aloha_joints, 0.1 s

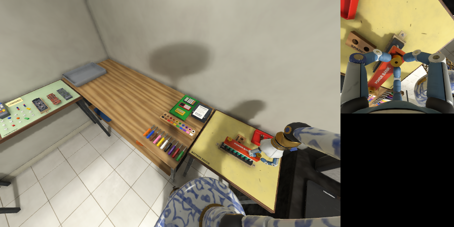R joints 52 28 54 118 -31 48 -165, 448 -57 890, 0 0 -100, -100 -7 0, 30, tips 0 -23 132, 20 12 133, -20 11 132. Torso joints 485. Base. Camera 2 196 1505, 51 38 -77, 59 -81 0
[0.916, 0.494, 0.935, 2.058, -0.538, 0.846, -2.878, 0.21, 0.000, -0.023, 0.132, 0.020, 0.012, 0.133, -0.020, 0.011, 0.132, 0.485, 0.000, 0.000, 0.000]

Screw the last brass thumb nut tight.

[0.909, 0.489, 0.927, 2.061, -0.531, 0.842, -2.847, 0.14, 0.000, -0.019, 0.133, 0.015, 0.009, 0.133, -0.016, 0.009, 0.132, 0.485, 0.000, 0.000, 0.000]
